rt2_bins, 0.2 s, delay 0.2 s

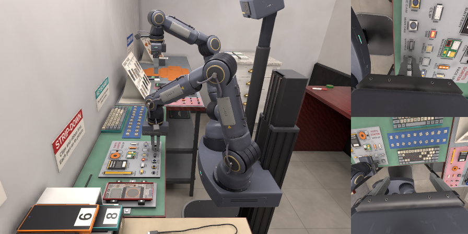R 395 -207 324, 0 0 -100, 0 -100 0, 110. L 392 35 25, 0 0 -100, 100 -1 0, 10. Base. Camera 355 907 604, -5 -90 -44, -100 4 3

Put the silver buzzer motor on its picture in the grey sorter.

0 128 128 128 128 128 128 0 128 128 128 128 128 128 197 128 128 128
